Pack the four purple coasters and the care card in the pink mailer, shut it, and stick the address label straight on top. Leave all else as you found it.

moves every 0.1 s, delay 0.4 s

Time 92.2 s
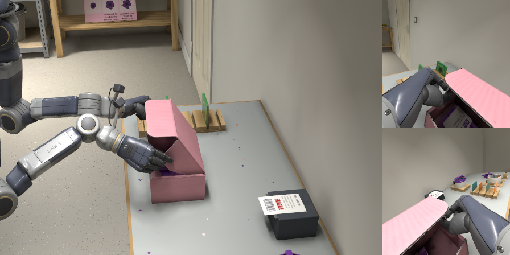C531 R481724573576556534551482416000t520540624i516553626m506545563r490543556l478542551e371724531 L475724627582556485470518406000t517461624i516447626m507455563r490457556l478458551e355724637

R500504497 L500503503
R501503497 L500502503
R501502499t497516494i503482493
hold
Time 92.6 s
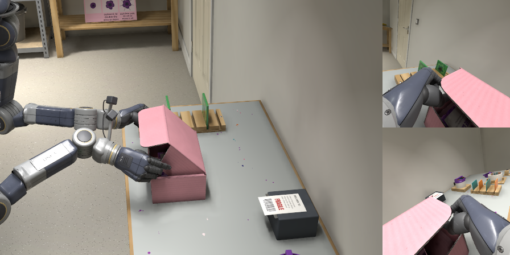C531 R480727573579550535550479416000t519540624i516553626m506545563r490543556l478542551e369724527 L474727627585550484471520406000t517461624i516447626m507455563r490457556l478458551e351723636

Lt499484494
L500501500
Lt500492497i502509497
Lt501500500i500500501
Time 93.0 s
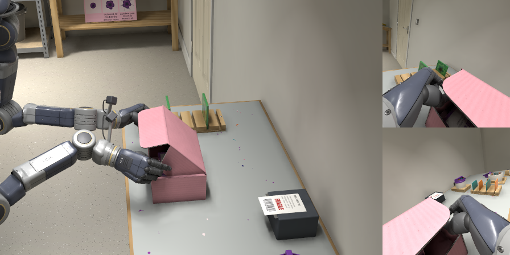C531 R480728572579550535550479416000t519540624i519554626m506545563r490543556l478542551e369724526 L473728628585550484471520407000t517461624i516447626m507455563r490457556l478458551e350723636

Lt500501500i499498500
Rt494516494i499482492 Lt500502500i499498500
Lt500504500i500497499
Lt499507500i499493499m500500502r500501502l500501501
L499499500t498505500i499492499m500503504r500502504l501503503
Li499495500m500501504r500501503l501502505
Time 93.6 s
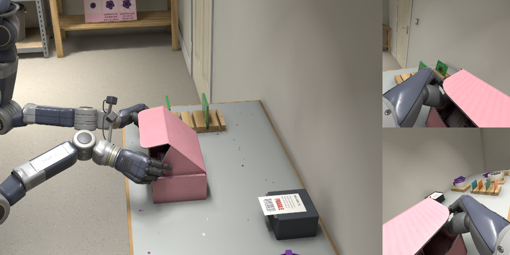C531 R480728572579550535550479416000t520539624i520553626m506545563r490543556l478542551e369724526 L474728628585551484470520407000t517462625i516444626m507455563r490457556l478458551e350723636

Li500499500m500501507r500501506
Ll500500502
Li500501500m499500505r500501505l500500502
Lr500500502
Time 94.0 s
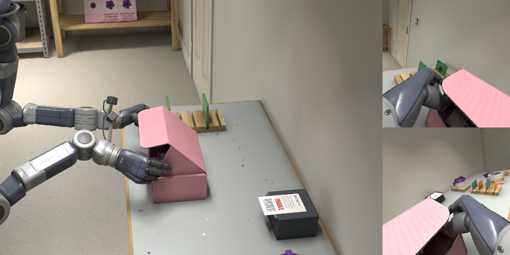C531 R481728572579550535550479416000t520539625i520553626m506545563r490543556l478542551e369724526 L474728628585551484470520407006t516468625i515437625m507457567r490459559l479461554e350723636

L498499500m500500502r500500502l501500502
L497498500
L493497500l500500502
L487495500
